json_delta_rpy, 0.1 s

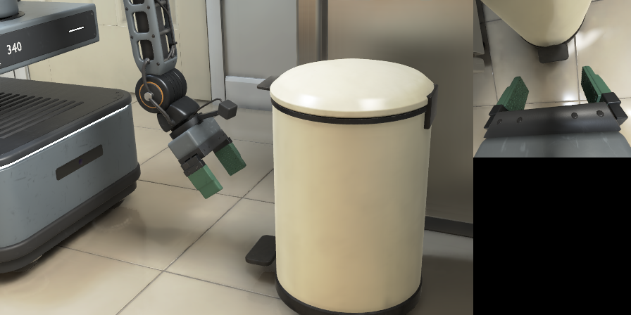R 545 32 174, 58 3 -81, 5 -100 0, 94. Camera 1058 -904 641, -43 82 -38, 90 44 -4

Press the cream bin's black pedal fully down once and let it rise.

{"done": true}
